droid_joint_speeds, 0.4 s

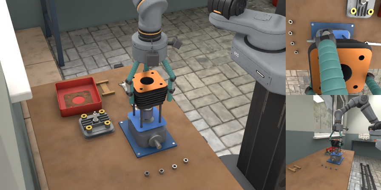R joints 52 -75 29 100 -15 59 -38, 505 25 173, 1 1 -100, 70 -71 0, 116. Torso joints 777. Base. Camera 863 844 852, -30 -74 -61, -92 38 0

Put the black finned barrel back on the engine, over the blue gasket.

[0.04, -0.05, 0.13, 0.07, 0.07, -0.24, 0.08, 0.17, 0.000, 0.000, 0.000, 0.000]
